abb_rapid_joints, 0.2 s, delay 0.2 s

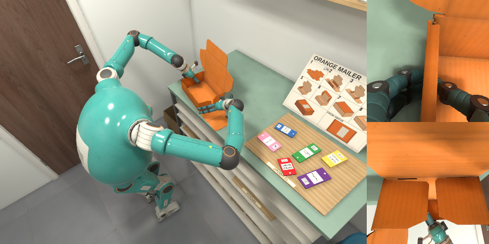R joints 74 75 -53 105 -55 47 34, 515 -111 52, 10 81 -58, -99 11 -1, 126, tips 0 -102 125, 12 103 128, -12 102 129. L joints 115 65 -95 112 -115 61 -15, 580 144 20, 49 -6 -87, -13 -99 -1, 3, tips 0 11 142, 12 -9 144, -12 -10 144. Torso joints 410. Base. Camera -59 -838 979, 29 59 -75, 82 -56 -12
T_ROB_R: MoveAbsJ [74.3,74.5,-52.8,104.6,-55.2,46.6,34.4], vmax, fine, tool0;
T_ROB_R: g_MoveTo 126.1;
T_ROB_R: Set_thumb [0.0,-102.3,125.4];
T_ROB_R: Set_index [11.5,102.6,128.3];
T_ROB_R: Set_middle [-11.5,101.7,128.9];
T_ROB_L: MoveAbsJ [114.7,64.9,-95.1,112.3,-114.9,60.5,-14.9], vmax, fine, tool0;
T_ROB_L: g_MoveTo 3.2;
T_ROB_L: Set_thumb [0.0,10.6,141.8];
T_ROB_L: Set_index [11.5,-9.4,144.2];
T_ROB_L: Set_middle [-11.5,-9.9,143.6];
Set_torso [409.7];
Set_base [0.0,0.0,0.0];

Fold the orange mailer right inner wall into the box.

T_ROB_R: MoveAbsJ [72.8,85.8,-48.2,110.7,-57.4,49.7,23.4], vmax, fine, tool0;
T_ROB_R: Set_thumb [0.0,-102.2,125.5];
T_ROB_R: Set_index [11.5,103.4,127.9];
T_ROB_R: Set_middle [-11.5,102.8,128.5];
T_ROB_L: MoveAbsJ [114.5,64.7,-95.2,112.1,-114.9,60.3,-14.8], vmax, fine, tool0;
T_ROB_L: g_MoveTo 0.0;
T_ROB_L: Set_thumb [0.0,-7.4,133.8];
T_ROB_L: Set_index [11.5,12.6,132.2];
T_ROB_L: Set_middle [-11.5,8.7,135.0];
